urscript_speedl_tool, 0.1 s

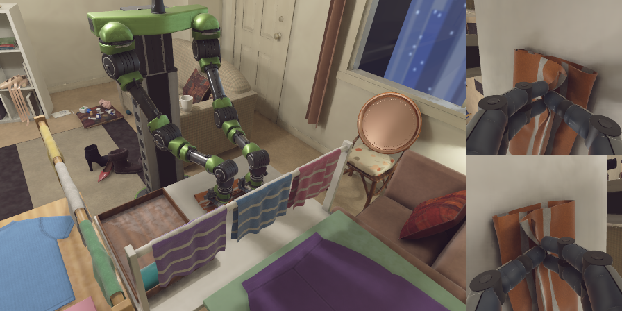R -47 958 959, -37 79 50, -40 -62 68, 0, tips 0 -7 145, 12 5 147, -12 5 147. L 91 958 1046, -37 78 50, 47 62 -63, 0, tips 0 8 145, 12 -4 147, -12 -4 147. Base. Camera 1004, 3 59 80, 100 -5 0

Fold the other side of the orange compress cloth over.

speedl(in_tool([0.001, -0.027, 0.009, 0.00, 0.00, 0.00]), a=5) # right
rq_move(255) # right
set_thumb([0.000, 0.000, 0.000]) # right
set_index([0.000, 0.000, 0.000]) # right
set_middle([0.000, 0.000, 0.000]) # right
speedl(in_tool([-0.003, 0.026, 0.010, 0.00, 0.00, 0.00]), a=5) # left
rq_move(254) # left
set_thumb([0.000, 0.000, 0.000]) # left
set_index([0.000, 0.000, 0.000]) # left
set_middle([0.000, 0.000, 0.000]) # left
set_base([0.000, 0.000, 0.00])
